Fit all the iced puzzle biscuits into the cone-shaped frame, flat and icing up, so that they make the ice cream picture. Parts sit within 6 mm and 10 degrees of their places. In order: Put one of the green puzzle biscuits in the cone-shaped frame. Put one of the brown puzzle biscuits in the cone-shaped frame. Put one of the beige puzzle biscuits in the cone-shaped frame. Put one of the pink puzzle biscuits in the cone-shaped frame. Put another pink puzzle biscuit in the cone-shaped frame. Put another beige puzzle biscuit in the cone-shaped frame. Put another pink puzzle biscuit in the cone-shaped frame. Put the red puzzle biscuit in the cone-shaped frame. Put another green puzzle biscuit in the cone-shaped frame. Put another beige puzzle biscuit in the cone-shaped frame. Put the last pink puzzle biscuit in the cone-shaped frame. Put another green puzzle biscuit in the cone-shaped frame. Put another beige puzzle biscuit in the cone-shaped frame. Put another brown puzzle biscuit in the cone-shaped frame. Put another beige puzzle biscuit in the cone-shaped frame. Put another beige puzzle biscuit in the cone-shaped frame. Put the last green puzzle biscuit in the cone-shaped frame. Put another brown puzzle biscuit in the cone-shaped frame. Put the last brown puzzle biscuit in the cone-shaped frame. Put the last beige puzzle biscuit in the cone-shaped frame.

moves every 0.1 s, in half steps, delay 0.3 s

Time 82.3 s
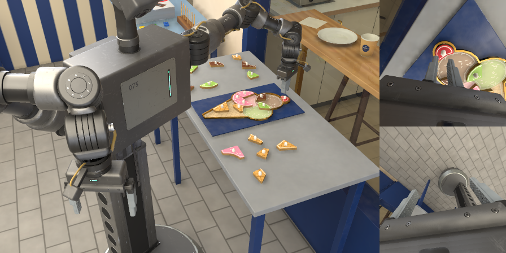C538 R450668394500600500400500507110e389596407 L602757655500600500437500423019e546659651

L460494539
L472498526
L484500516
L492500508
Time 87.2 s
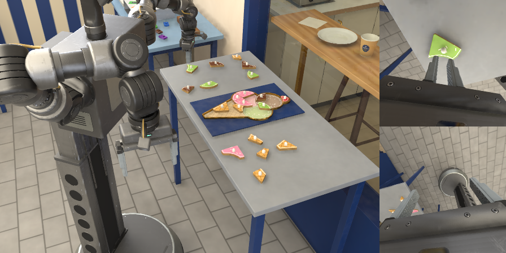C538 R471668428500600500405500468110e410596416 L491764735500600500479500402019e450662703

L502518500
hold
hold
hold
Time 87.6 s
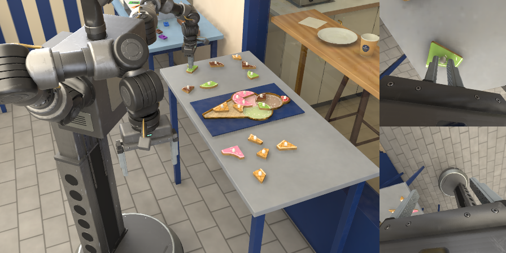C538 R471668428500600500405500468110e410596416 L493770735500600500479500402019e453666703

L500500500500500500492
hold
hold
hold
L500498498
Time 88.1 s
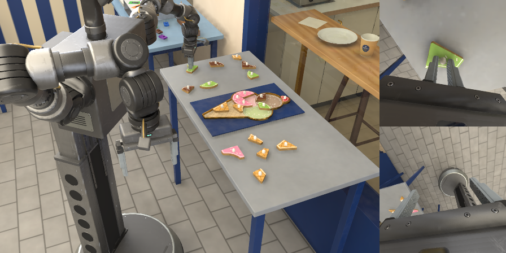C538 R471668428500600500405500468110e410596416 L493771735500600500479500402017e453666703

L500486498
L500472498
L504458494
L510454486500504500500
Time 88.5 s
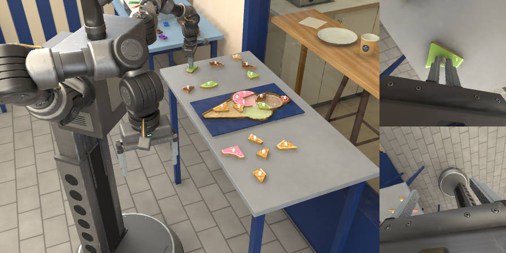C538 R471668428500600500405500468110e410596416 L493770735500600500479500402012e453665703

L522456470500512500500
L531462454500518500500
L547474431500524500500e504492500
L559484415500530500500e518500502
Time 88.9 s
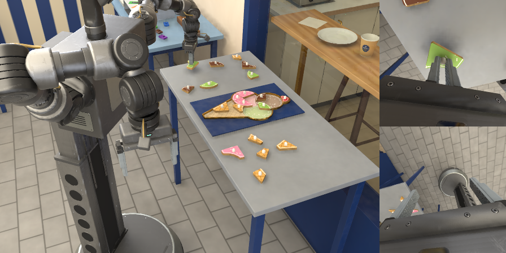C538 R471668428500600500405500468110e410596416 L495762732500600500477500403012e450661703

L571492401500534500500e536504502
L577496393500536500500e550504497
L579500389500536500500
L579500389500536500500
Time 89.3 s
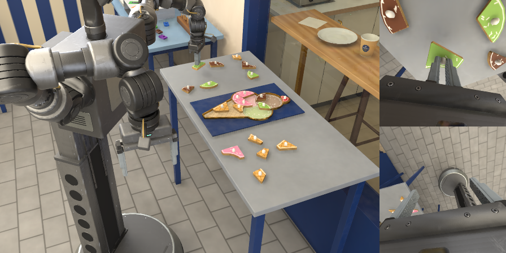C538 R471668428500600500405500468110e410596416 L505758717500600500459500409012e453660703

L577500389498538500500
L579500389498538500500
L577500391500536500500
L577500389500536500500
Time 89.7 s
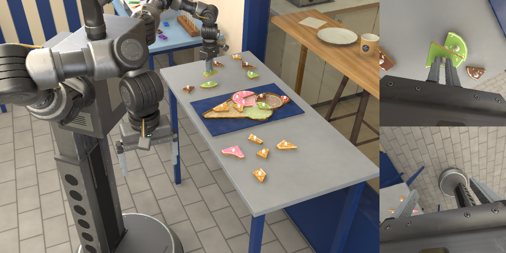C538 R471668428500600500405500468110e410596416 L520758696500600501438501422012e467660701

L579498389500536500500
L577498391498536500500
L579500389498538500500
L577500391500538500500e605502441
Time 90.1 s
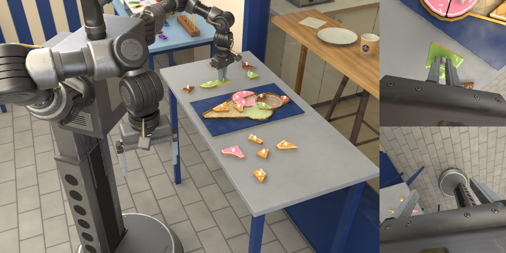C538 R471668428500600500405500468110e410596416 L535758674500600500421500439012e485662696

L575500393500538500500
L571500401500536498500
L559506413500532500500
L551508427500528500500
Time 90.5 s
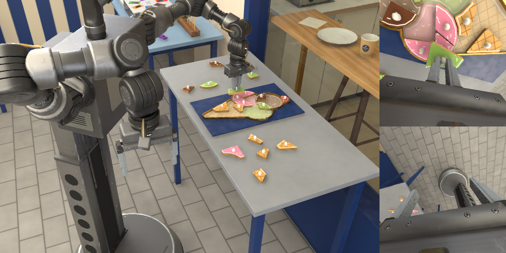C538 R471668428500600500405500468110e410596416 L550758653500600500408500461012e506662684

L539512445500522500500
L528512462500516498500
L518510476500510500500
L510506486
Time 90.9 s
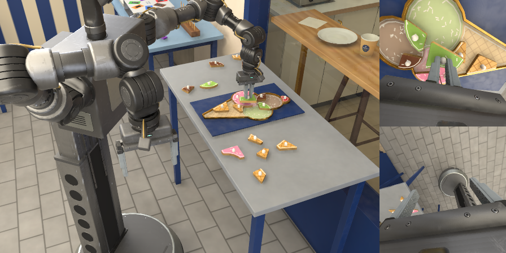C538 R471668428500600500405500468110e410596416 L561759638500600500402500480012e519664673

hold
hold
L500500500500500498500
hold
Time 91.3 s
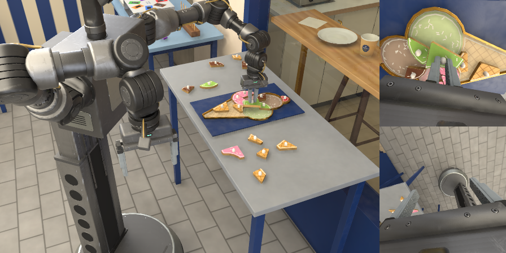C538 R471668428500600500405500468110e410596416 L563761635500600500401500485012e522665669

hold
hold
L500502500
L502508500
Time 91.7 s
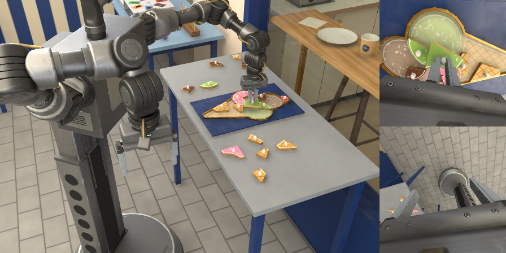C538 R471668428500600500405500468110e410596416 L563761635501600500401501485012e521665670

L502516502
L500524502
L498528500
L500526498
L500520500
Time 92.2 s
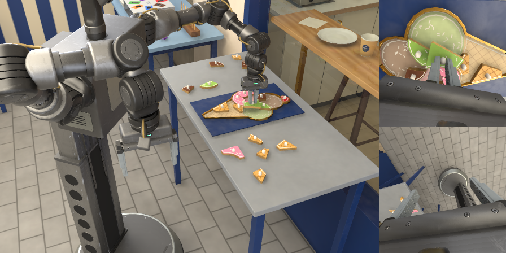C538 R471668428500600500405500468110e410596416 L563764635500600500401501484012e522666669

L500514500
hold
L500502500
hold
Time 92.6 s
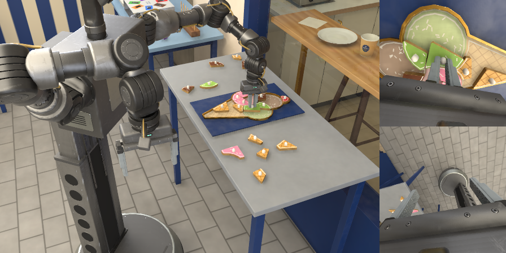C538 R471668428500600500405500468110e410596416 L563768635500600500401500484012e522668668

hold
L500500500500500502507
hold
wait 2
L500492500
